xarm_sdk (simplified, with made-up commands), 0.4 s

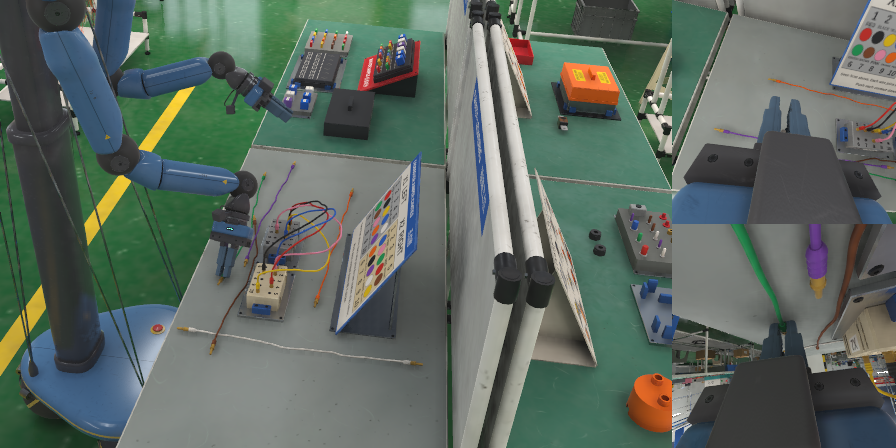R 400 -195 18, -9 -64 -76, 99 -14 0, 9. L 480 249 248, 82 0 -58, 0 -100 0, 12. Base. Camera 776 -1648 1189, -6 83 -56, 99 11 6
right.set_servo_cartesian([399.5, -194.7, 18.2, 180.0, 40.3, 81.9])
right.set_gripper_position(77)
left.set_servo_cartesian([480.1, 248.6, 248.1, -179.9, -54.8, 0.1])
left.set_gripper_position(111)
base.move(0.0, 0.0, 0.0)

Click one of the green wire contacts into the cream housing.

right.set_servo_cartesian([401.0, -197.1, 51.4, 171.6, 31.4, 75.8])
right.set_gripper_position(3)
left.set_servo_cartesian([475.3, 254.4, 241.2, -171.0, -47.0, -12.7])
left.set_gripper_position(131)
